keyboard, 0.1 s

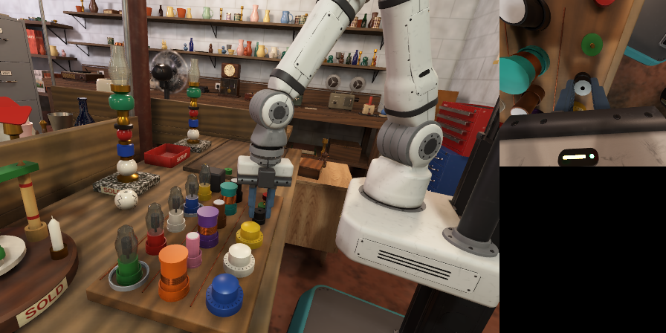R 48 288 501, 0 100 0, 100 0 6, 25. Camera 340, 3 35 94, 100 -9 0

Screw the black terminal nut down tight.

> x25
